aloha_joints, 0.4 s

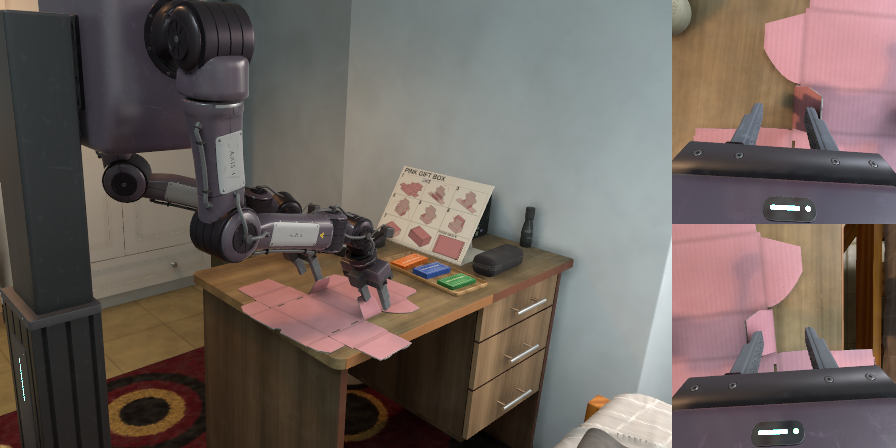R joints 3 -3 -9 78 10 -55 -4, 546 -151 53, 43 2 -90, 6 -100 0, 50. L joints 8 2 -33 74 17 -58 21, 532 70 52, 44 3 -90, 6 -100 0, 50. Torso joints 850. Base. Camera -387 -986 610, 66 69 -29, 73 -68 4
[0.144, 0.043, -0.583, 1.297, 0.297, -1.008, 0.370, 0.46, 0.049, -0.059, -0.161, 1.359, 0.169, -0.959, -0.065, 0.46, 0.850, 0.000, 0.000, 0.000]

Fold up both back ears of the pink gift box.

[0.182, -0.005, -0.612, 1.178, 0.311, -0.947, 0.391, 0.46, 0.073, -0.078, -0.201, 1.271, 0.199, -0.898, -0.050, 0.46, 0.850, 0.000, 0.000, 0.000]
